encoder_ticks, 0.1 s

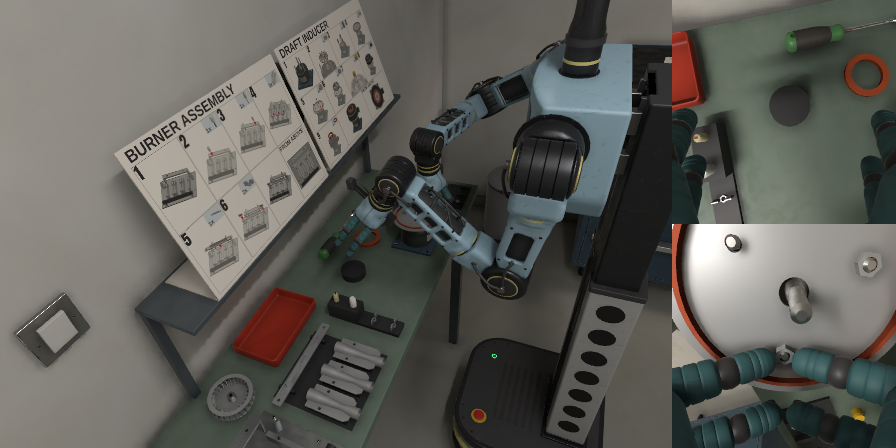R joints 51 30 -78 113 57 -99 99, 357 -76 85, -2 -7 -100, 93 -37 1, 8, tips 19 -12 109, 19 12 109, -19 9 107, -19 -9 108. L joints 1 -6 -3 134 0 -107 78, 447 186 185, 48 -12 -87, -25 -97 0, 112, tips 19 66 131, 19 -66 131, -19 -66 131, -19 66 132. Torso joints 782. Base. Camera 49 920 876, 42 -66 -62, -89 -44 -13
2631,2394,1164,3328,2692,924,3174,8,19,-12,109,19,12,109,-19,9,107,-19,-9,108,2065,1977,2013,3574,2051,836,2930,112,19,66,131,19,-66,131,-19,-66,131,-19,66,132,782,0,0,2048

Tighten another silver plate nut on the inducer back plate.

2697,2404,1101,3324,2704,975,2757,7,19,-12,109,19,11,109,-19,11,108,-19,-11,109,2065,1977,2013,3574,2051,835,2930,112,19,66,131,19,-66,131,-19,-66,131,-19,66,131,782,0,0,2048
